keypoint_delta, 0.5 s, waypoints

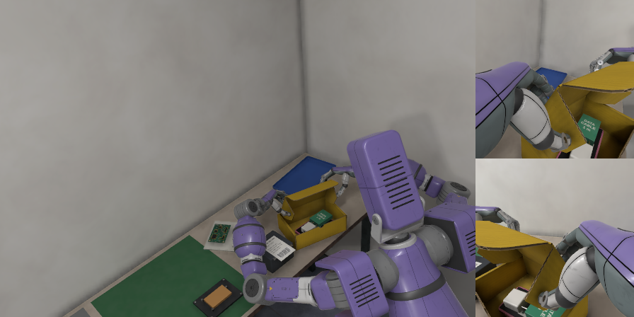R 226 1137 1427, -59 71 -39, -72 -23 66, 53, tips 15 13 124, 21 82 125, 4 80 125, -13 81 122. L 50 1137 1355, 70 71 12, -6 23 -97, 53, tips 15 -13 124, 21 -81 125, 4 -80 125, -12 -81 122. Base. Camera 1291, -7 55 83, 99 13 0

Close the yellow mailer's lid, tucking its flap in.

R506531490488496511512505490t501507500i500496500m500499500r500500500 L502530489500500505499503496t500499500i500501500m500500500r500500500 B500500500
